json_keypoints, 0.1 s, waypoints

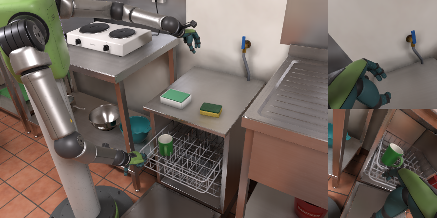R 311 -69 335, -1 18 -98, 82 57 9, 96, tips 15 -12 123, 24 108 123, 6 109 125, -10 40 66, -21 39 59. L 704 212 803, 33 0 -94, -57 -80 -20, 35, tips 15 -22 124, 23 -71 125, 6 -72 125, -10 -40 66, -22 -39 60. Camera 346 -1115 1361, 11 82 -56, 98 -17 -7
{"right": {"points": [312.7, -90.0, 453.0, 263.7, -101.7, 329.6, 358.8, -36.1, 340.1], "thumb": [14.7, -11.8, 123.0], "index": [23.9, 107.8, 123.4], "middle": [5.7, 109.1, 125.3], "ring": [-10.2, 40.1, 65.8], "little": [-21.4, 38.8, 59.4]}, "left": {"points": [663.6, 211.7, 916.2, 688.1, 189.9, 797.6, 719.3, 233.5, 808.6], "thumb": [15.0, -21.7, 123.6], "index": [23.5, -71.1, 125.0], "middle": [6.4, -71.8, 125.0], "ring": [-10.1, -40.0, 65.8], "little": [-21.6, -38.7, 59.6]}}

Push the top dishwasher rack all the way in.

{"right": {"points": [383.2, -20.9, 453.7, 331.4, -35.3, 331.7, 424.4, 33.7, 339.3], "thumb": [14.7, -11.3, 123.3], "index": [23.9, 106.3, 123.6], "middle": [7.0, 108.9, 124.9], "ring": [-10.4, 40.4, 65.2], "little": [-21.0, 38.9, 59.5]}, "left": {"points": [662.8, 210.7, 915.8, 688.3, 190.0, 797.2, 719.4, 233.8, 808.9], "thumb": [15.1, -21.8, 123.6], "index": [23.5, -71.0, 125.0], "ring": [-10.2, -40.2, 65.4], "little": [-21.3, -38.6, 59.7]}}
